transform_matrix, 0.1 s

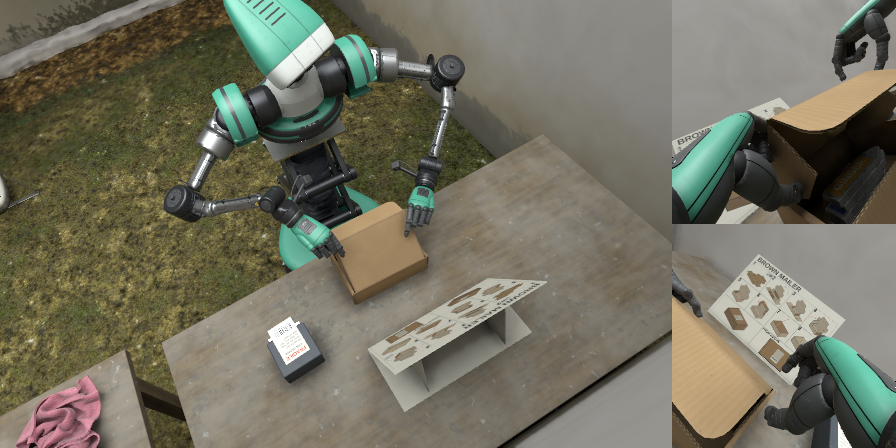R 556 -120 975, 26 24 -94, 88 34 33, 31, tips 15 15 124, 15 79 125, 6 43 75, -10 40 66, -22 39 60. L 567 108 906, 47 -60 -65, -57 35 -74, 32, tips 15 -15 124, 15 -80 125, 6 -44 75, -10 -40 66, -22 -39 60. Base. Camera 1154 -245 2049, -53 13 -84, 43 90 -13
right matrix: -0.400 0.880 0.257 0.556 0.908 0.344 0.238 -0.120 0.121 0.329 -0.937 0.975; gripper: 0.031; thumb: 0.015 0.015 0.124; index: 0.015 0.079 0.125; middle: 0.006 0.043 0.075; ring: -0.010 0.040 0.066; little: -0.022 0.039 0.060
left matrix: -0.671 -0.571 0.473 0.567 -0.721 0.354 -0.595 0.108 0.172 -0.741 -0.649 0.906; gripper: 0.032; thumb: 0.015 -0.015 0.124; index: 0.015 -0.080 0.125; middle: 0.006 -0.044 0.075; ring: -0.010 -0.040 0.066; little: -0.022 -0.039 0.060
base: 0.000 0.000 0.000

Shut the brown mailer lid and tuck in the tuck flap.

right matrix: -0.285 0.944 0.166 0.550 0.958 0.274 0.086 -0.102 0.035 0.183 -0.982 0.990; thumb: 0.016 0.015 0.124; ring: -0.010 0.040 0.067; little: -0.021 0.039 0.060
left matrix: -0.671 -0.571 0.473 0.567 -0.722 0.357 -0.593 0.107 0.170 -0.739 -0.652 0.905; gripper: 0.029; thumb: 0.016 -0.015 0.124; index: 0.016 -0.076 0.125; ring: -0.010 -0.041 0.066; little: -0.021 -0.039 0.060
